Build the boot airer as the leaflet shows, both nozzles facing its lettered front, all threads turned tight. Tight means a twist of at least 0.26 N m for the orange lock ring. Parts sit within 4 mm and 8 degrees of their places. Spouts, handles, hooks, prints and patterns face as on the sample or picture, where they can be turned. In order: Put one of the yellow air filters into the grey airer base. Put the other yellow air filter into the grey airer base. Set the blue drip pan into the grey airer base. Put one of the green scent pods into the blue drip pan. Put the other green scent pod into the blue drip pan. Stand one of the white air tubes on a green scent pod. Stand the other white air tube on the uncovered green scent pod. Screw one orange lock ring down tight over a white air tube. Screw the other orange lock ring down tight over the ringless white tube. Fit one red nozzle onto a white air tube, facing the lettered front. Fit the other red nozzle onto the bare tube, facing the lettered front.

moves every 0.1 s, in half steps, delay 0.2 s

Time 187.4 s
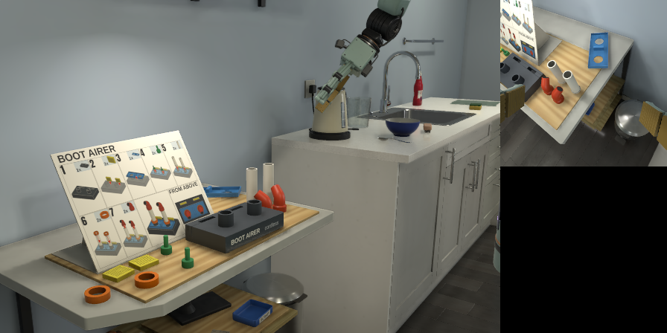C514 R556552664438577487513527595176e651384634

hold
B500503504
B500512514
B500525528
B500537542
B502547553
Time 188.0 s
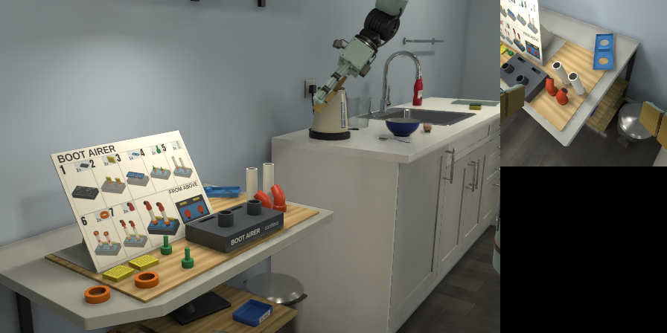C514 R552551657438577485510527596176e649384631

B504555561
B506560566
B510561568
B513559568
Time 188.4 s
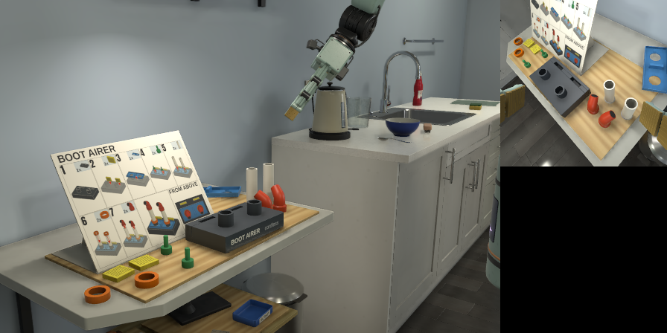C514 R531552620441577476497527596176e629384606

B515555564
B516548557
B515540548
B513529537
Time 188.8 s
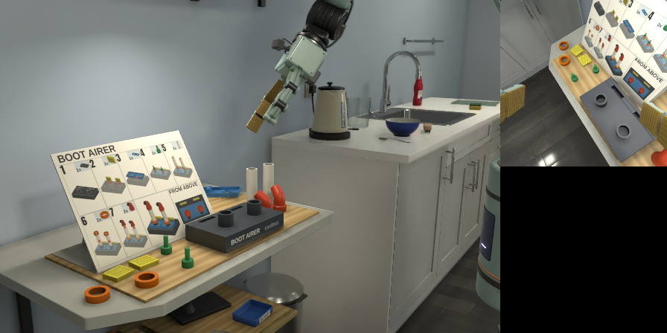C514 R504551557448578465476526594176e605384569

B509518523
B503507509
hold
hold
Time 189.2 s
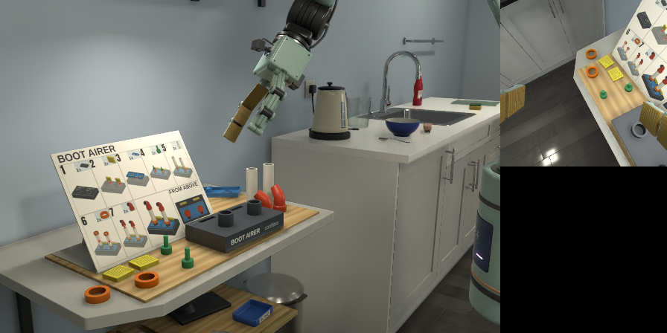C514 R495552530452578460467526591176e593383548

hold
hold
hold
hold
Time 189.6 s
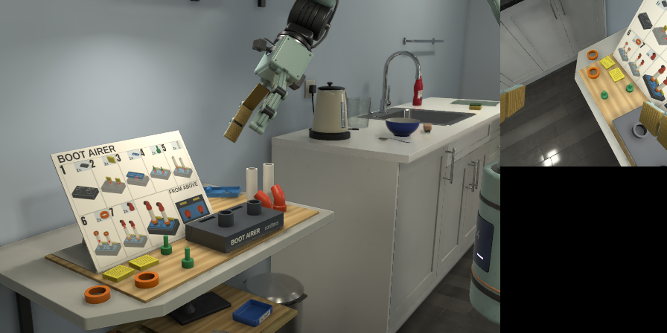C514 R495551531451577459467527590176e593384549

R483512493504496500500
R467526487510488499500
R456540480524474500500
R456542480536460501500
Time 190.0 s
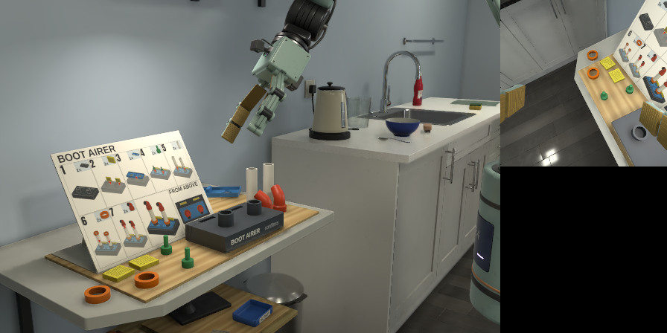C514 R493553530452578460465525590176e591384549

R460538482540456500500
R463534487538458499500
R469528489536462501500
R471528489534466501460
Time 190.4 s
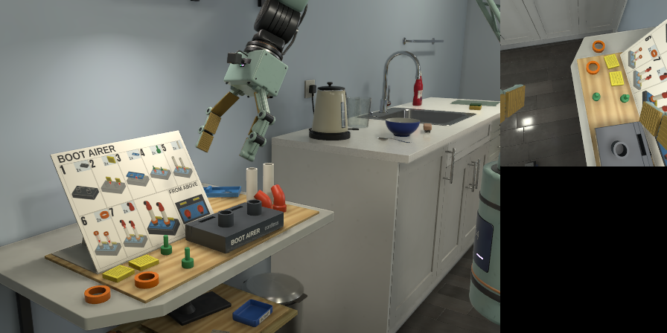C514 R484562526464587468439504579176e581390543

R475526488532468501460
R475526490530468501460
R477526492530470501460
R477524492528470501460
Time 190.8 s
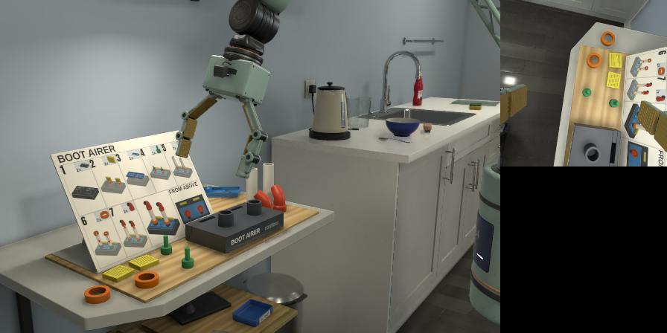C514 R478568524471594481420487558165e573394536

R477524490528472501460
R477524492528472499460
R479524490528472499464
R477524492528472501500
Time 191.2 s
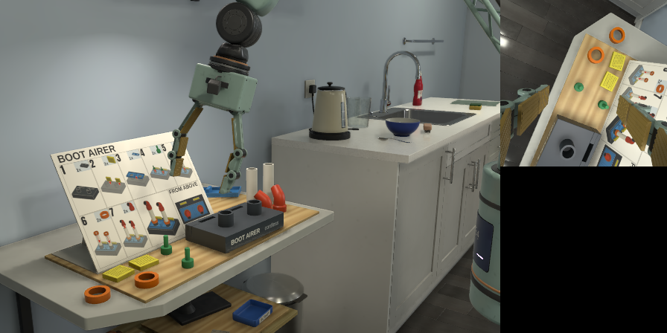C514 R472574522474596494409477534107e567398528

R479524494528470501500
R479526494528468501500
R477528494530468501500
R475528492532468501500
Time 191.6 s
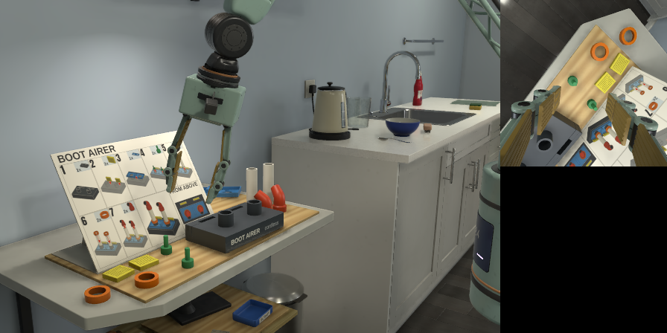C514 R468579520474596508404473507078e561403520

R475528490532466501500
R471530493534464501500
R471532493536462501500
R471534493538460503500
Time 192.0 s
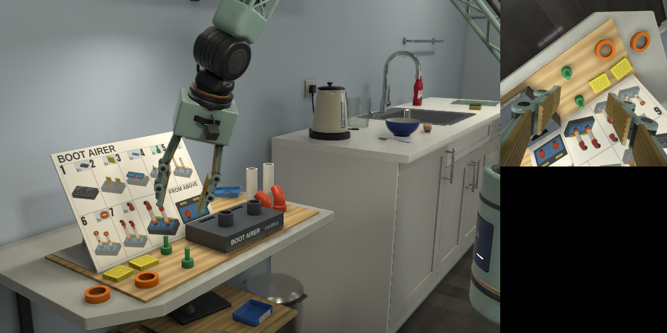C514 R462585518470593522406476476078e555409511

R471538493540456502500
R467544493540454502500
R465548493540456502500
R470548497532468503500
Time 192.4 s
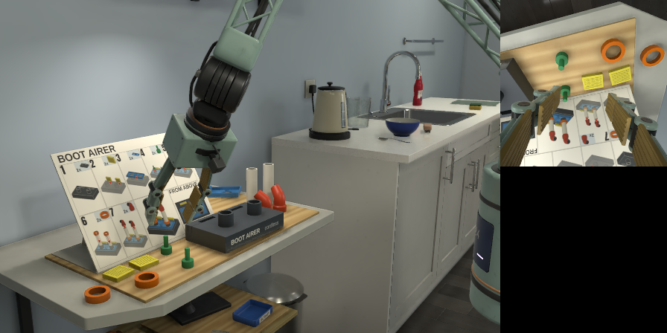C514 R455593517461585536419487442078e548418501

R478544502518482502500
R488530505508492501500
hold
hold
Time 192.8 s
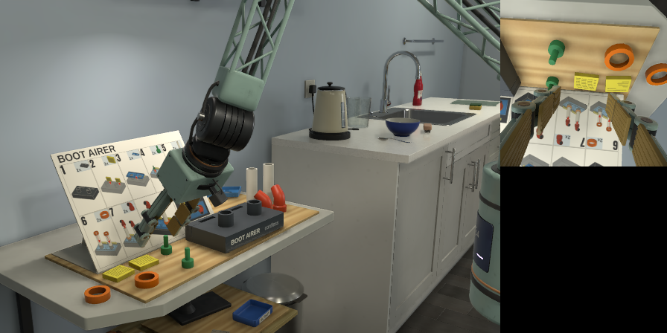C514 R449603516453577543433500426078e539431494

hold
hold
hold
hold
R500500502
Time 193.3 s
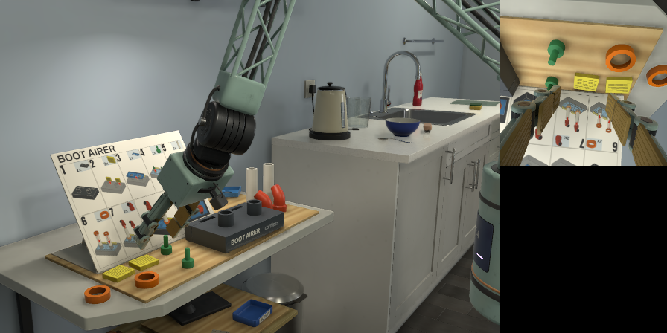C514 R449604516452577543433500426078e538432493

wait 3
R496510502500500500480
R492522505
R485538509500498500500
R481544512
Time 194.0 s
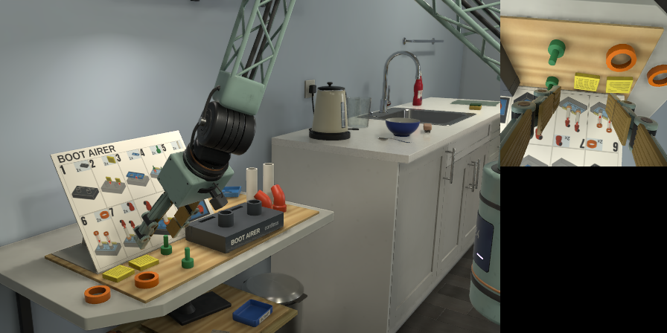C514 R449604517452577543433500426078e538433494

R483542512
R487532509
R493522507
R494516505
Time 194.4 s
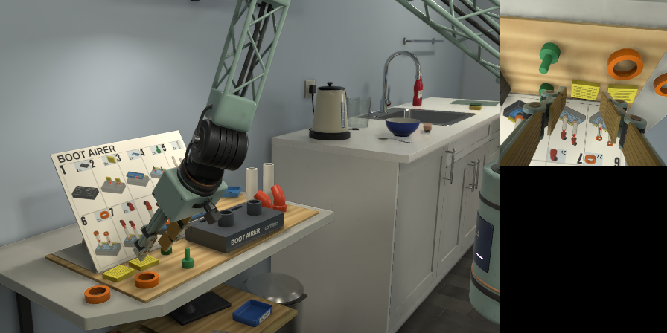C514 R445613519452577543434500425058e532440494

R496506500
hold
R500500500
hold
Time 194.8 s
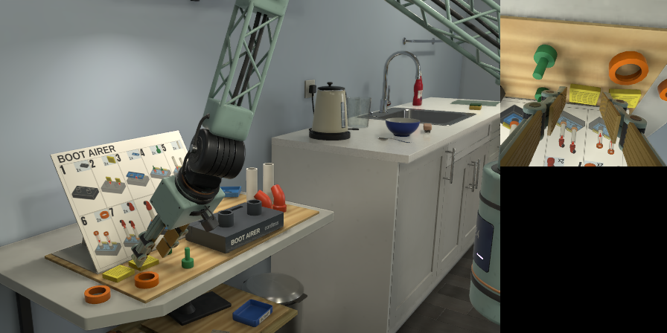C514 R444617520452577543434500425058e530443495

R500502500
R498508502
R496516504
R494516505
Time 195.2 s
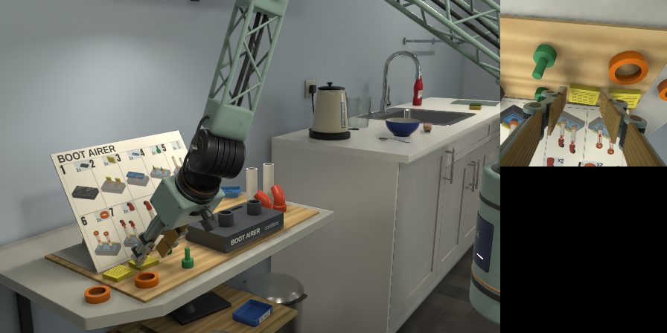C514 R444617520452577542434500425058e530443495

R496510502
R498504502
hold
hold
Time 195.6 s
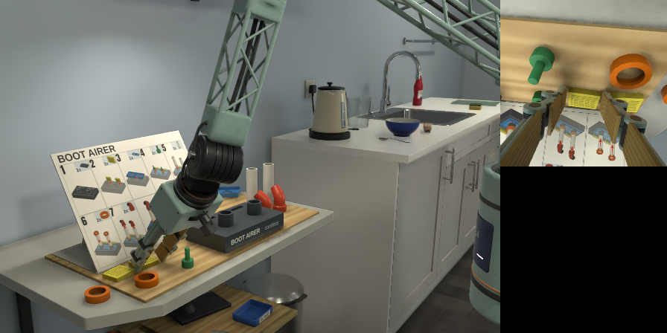C514 R443620521452577543434500425059e528446495

R500498500500500502492
hold
R500500500500500500500
hold
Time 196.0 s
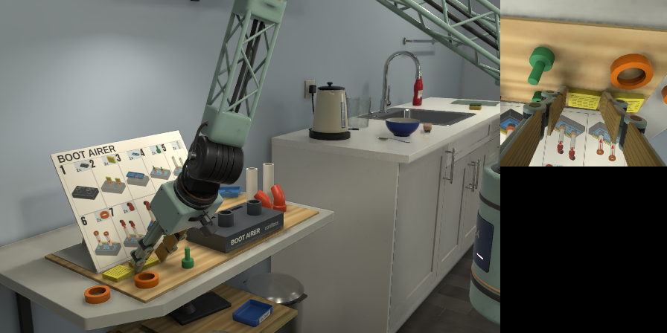C514 R443620521452576542434500425058e528446495

hold
hold
hold
hold
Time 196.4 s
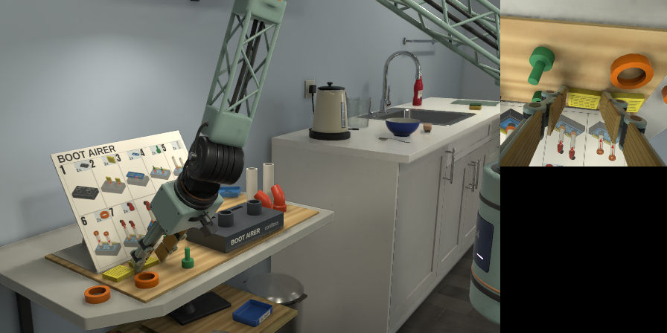C514 R443620521452576542434500425058e528446495

hold
R500500498500500500495
hold
R500500500
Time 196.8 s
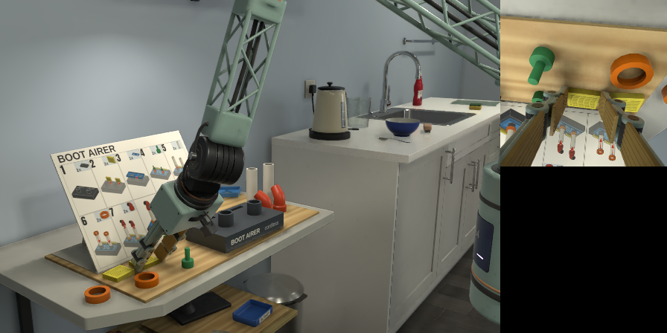C514 R443620521451576542434500425053e528446495

hold
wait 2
R500476502
R501452506502496500500
R504436522513482493500
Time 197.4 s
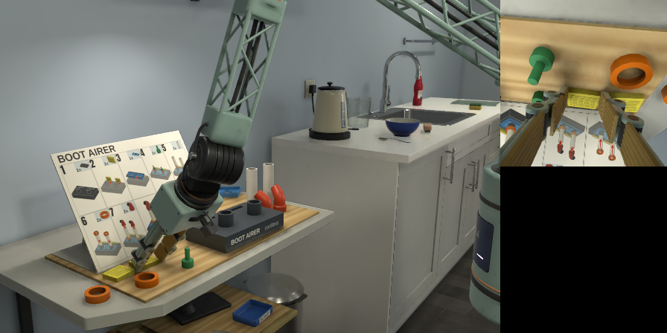C514 R443620521451576542434500425053e528446495

R503440538527466486500
R504450546536454479500
R506462544542446474500
R510472541546446472500
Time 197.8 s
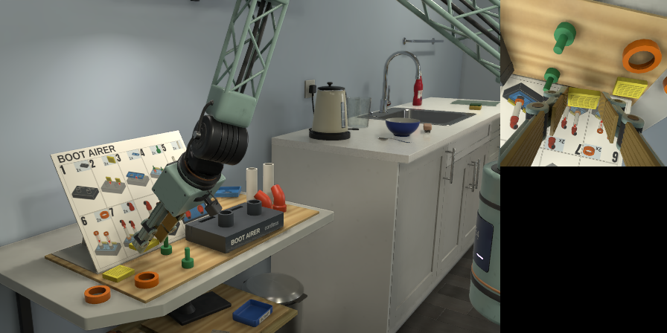C514 R444608525449575543446511417053e533437499

R512474543548446472500
R514476545547446470500
R516482545547446470500
R520482542547448470500
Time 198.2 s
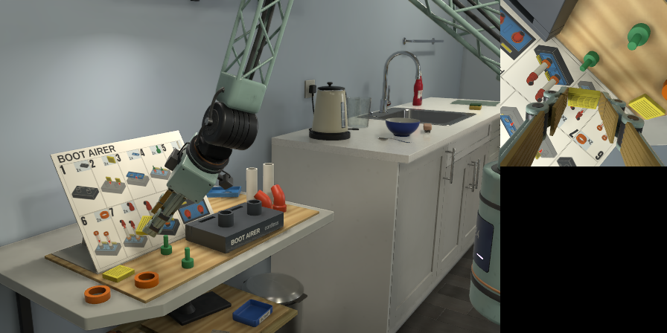C514 R446600535446571545489547412053e536431505

R522484542547448470500
R524486542547450468500
R526488542547450468500
R528490542549450465500
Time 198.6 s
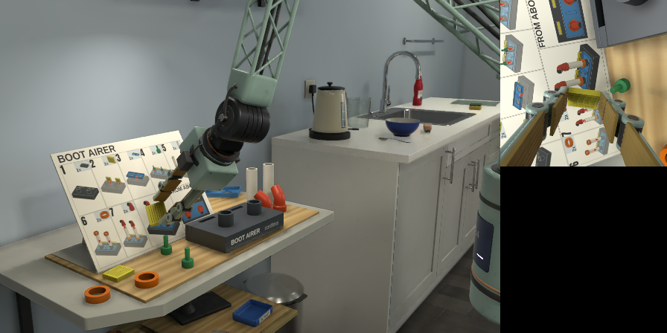C514 R450597544443568546536571439053e538428511

R532492539549450465500
R533496535547450466500
R535496535547450466500
R537500535549452465500
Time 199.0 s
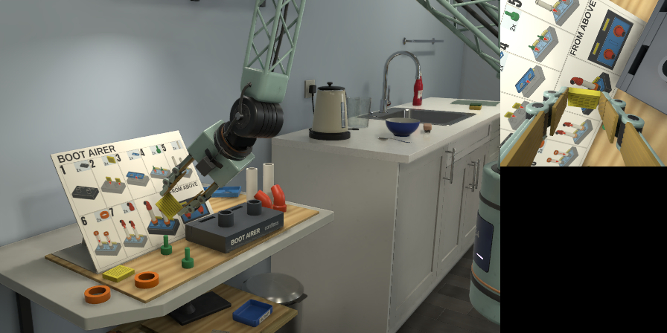C514 R456594553442566548570571487053e539425516

R539500531549452465500
R539504529549452465500
R541508528547452464500
R542516524543456466500
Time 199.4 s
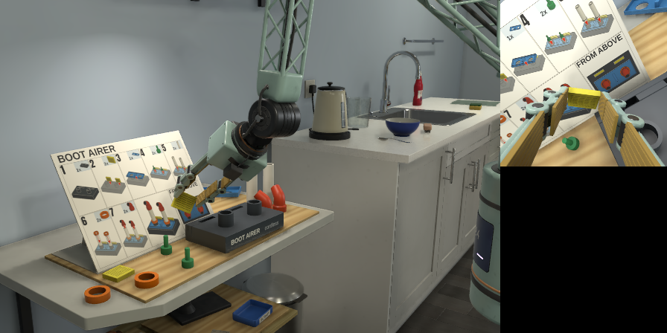C514 R464594560440564548580546539053e539425521

R542522520536464471500
R533528515524478480500
R523528508513490487500
R510520503
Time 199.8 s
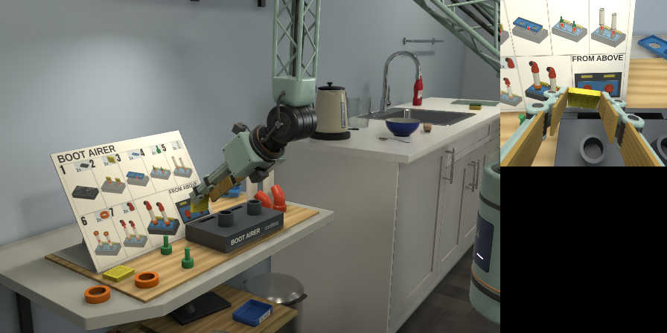C514 R473597566439563548567508574053e538426525

R502506500500500498500
hold
hold
R500500500500500498500
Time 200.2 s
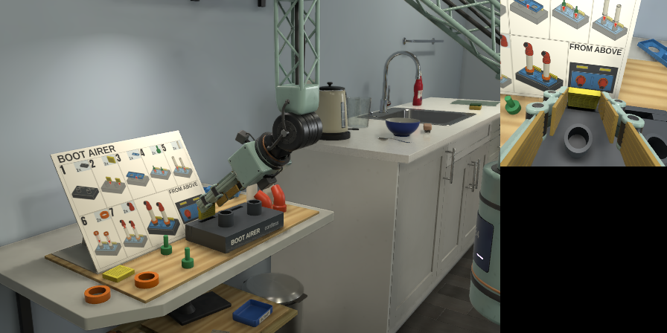C514 R476601567440564549563500577053e535429526

hold
R498500500498500498500
R498504500
R500510502
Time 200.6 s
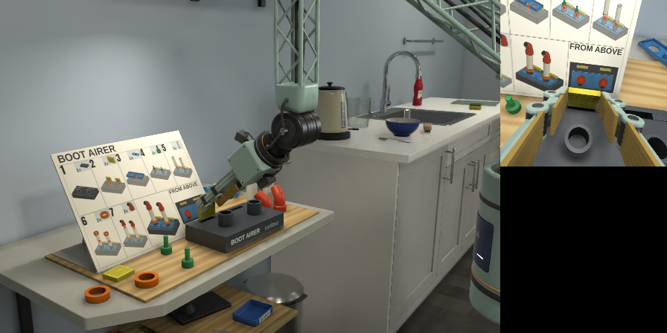C514 R476601567441564549563500577053e536429526

R500512500
R500512500
R500510500
R500512500
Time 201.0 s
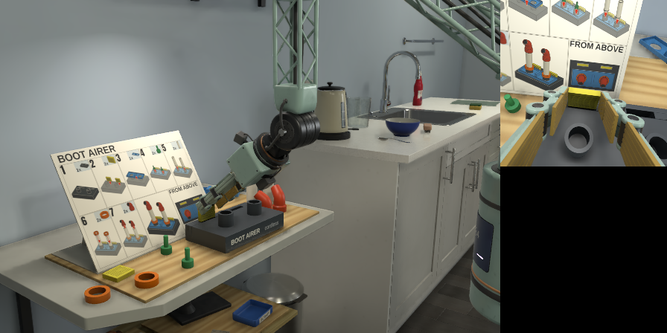C514 R476603567441565548563500577053e535430526

R500512500
R500512500
R500512500
R500512500
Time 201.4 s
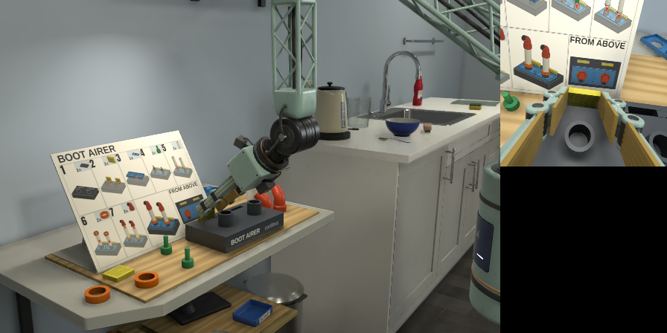C514 R476605567441565548563500577053e533432526

R500510500
R502510500
R502508500
R500504500
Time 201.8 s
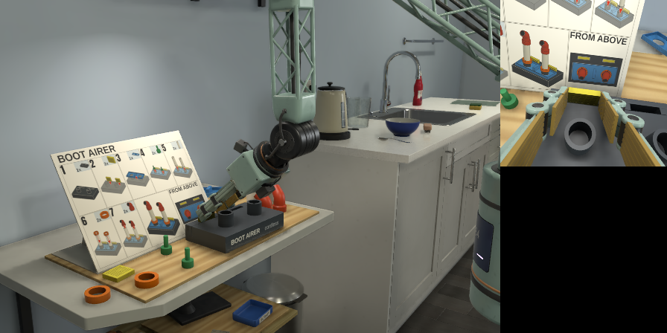C514 R476607567441565548564500577053e532435526

hold
hold
R500500500500500500512
hold
hold
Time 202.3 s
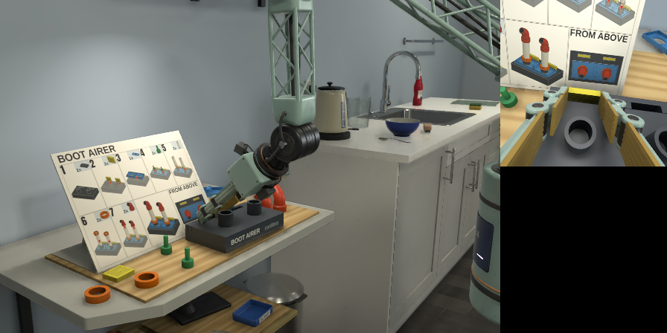C514 R476609567441565548563500577053e531435526

hold
hold
hold
R507478493
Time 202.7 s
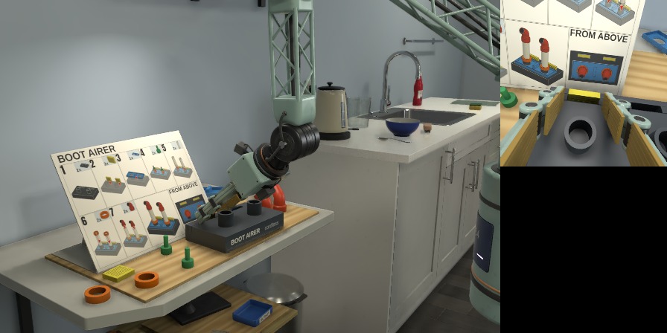C514 R476608567441565548563500577065e531435526

R511456485500502502500
R495436470493514507500
R470436459481528512500
R456448456472544519500
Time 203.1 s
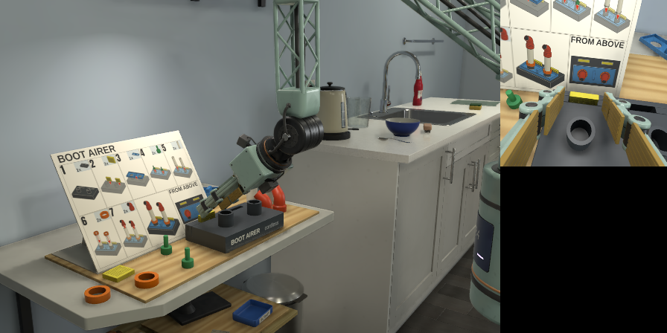C514 R478602564441565548565502576065e534431525

R452466458464554525500
R450482458460558528500
R452482458459560530513
R452486456459560530500
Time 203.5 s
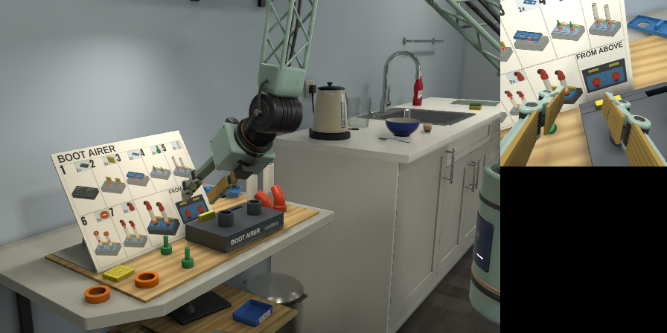C514 R468593555448568552584528546065e542422515

R452492456459558530500
R454496454461556530500
R456498454461558530500
R456500454459558530500
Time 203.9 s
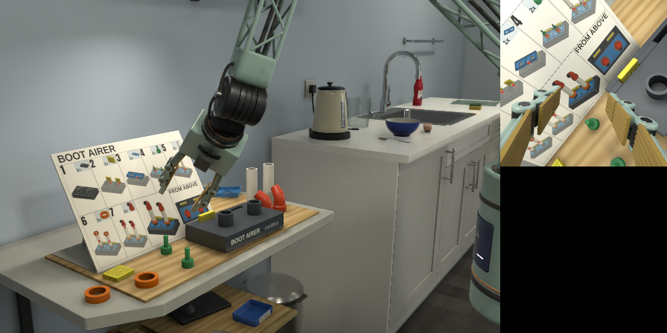C514 R458590546457573552584554493078e544421509

R455502452459556530500
R459506449459556530500
R461510449459556530500
R461512449459556530500
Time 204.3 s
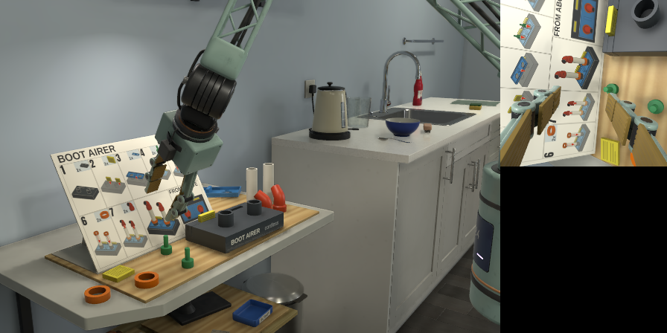C514 R448590535463580548555560442079e542423506

R463514449459558530500
R465518449459558530500
R467522451459556530500
R470526453461552530500
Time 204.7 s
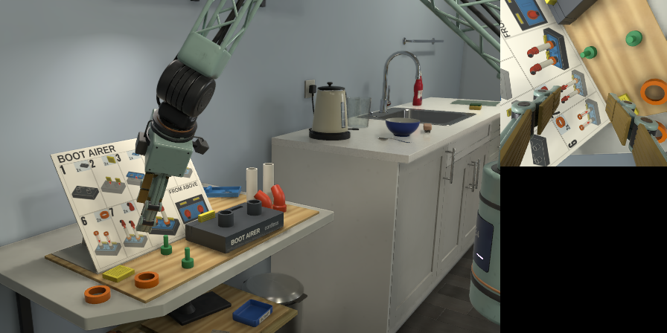C514 R439593523464585539508544411079e540427504

R474530456462550528500
R478536462466544525500
R479544468472536521500
R482548478481522514500
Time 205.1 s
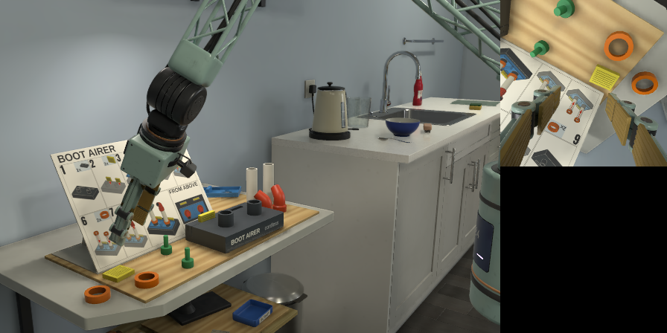C514 R433599513461587530463515408078e537431502

R485542489489510507500
R494528499494504505500
R498510502
hold
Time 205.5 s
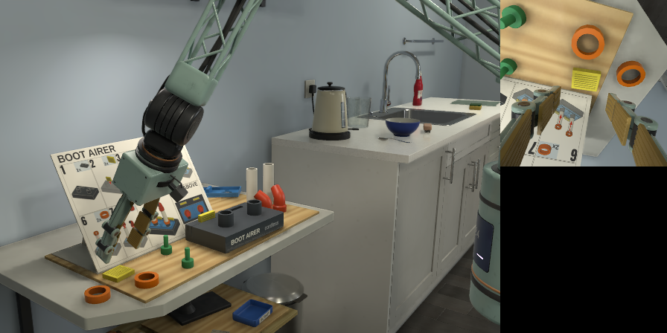C514 R429608509458587526447500415079e532438500

hold
R498510502500498500492
R496520502
R492534505
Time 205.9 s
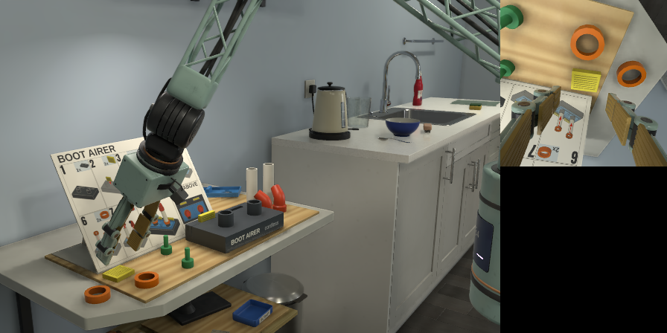C514 R429609509457586526448500415078e531439501

R492542505
R492536505500498500500
R494524503
R496514502
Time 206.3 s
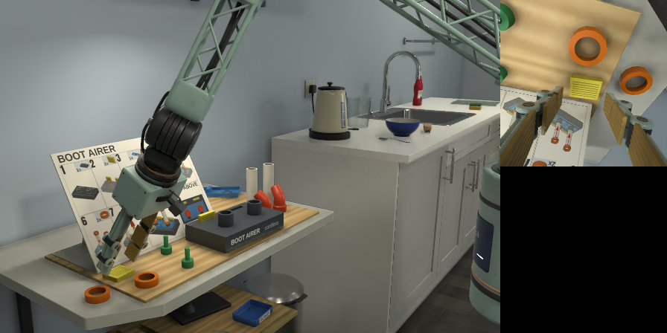C514 R428617510457587526448500415071e528444501

R496510502
hold
R500502500
R500500500500500500480
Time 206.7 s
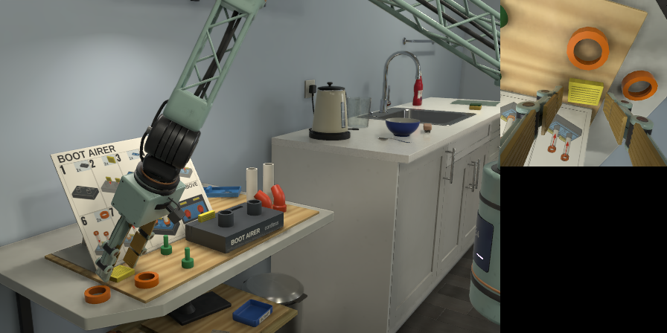C514 R427620511457587526449500414071e526447501

R500500500
hold
hold
hold
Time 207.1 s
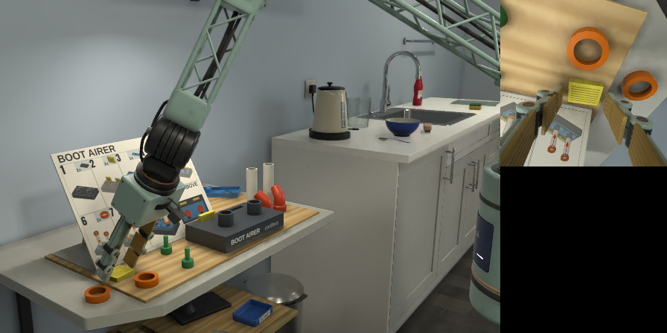C514 R427620511457587526449500414066e526447501

R500500500500500500494
hold
hold
R505488506500508500500
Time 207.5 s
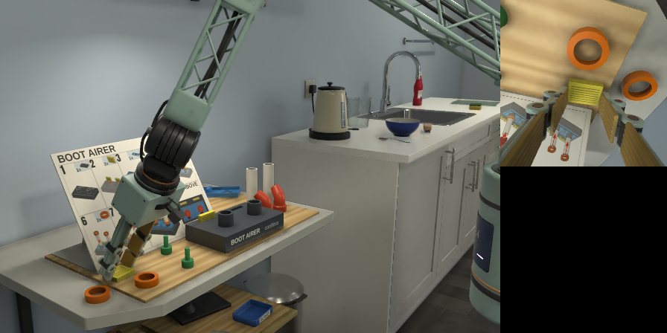C514 R427620511457587526449500414053e526447501

R509478511500518500500
R516486519500528498500
R518504524502532498500
R512516517502526500500
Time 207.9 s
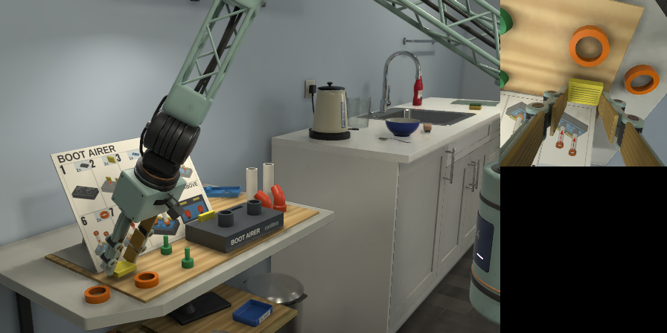C514 R428617512459587529441499419053e527446501

R507516505502516502511
R502512500502508500500
hold
R500500500
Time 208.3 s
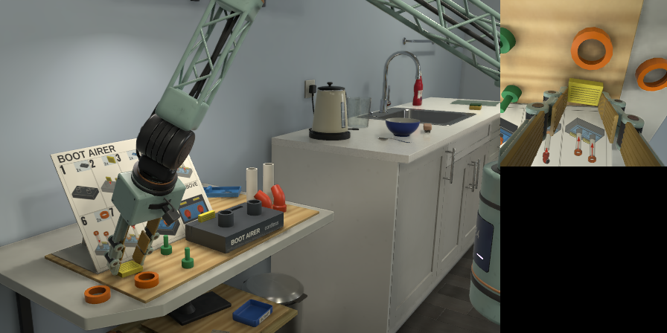C514 R431620515465587535429500430056e526448499

hold
hold
R504482496500500502500
R509466491502500504500
R515466487511500509500
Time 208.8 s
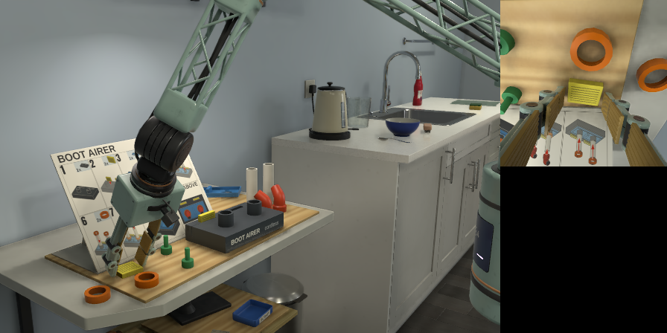C514 R431620515465587536428500430064e525449499

R515478487517500514514
R518482482524502522500
R522478478531502527500
R522482472533500531500
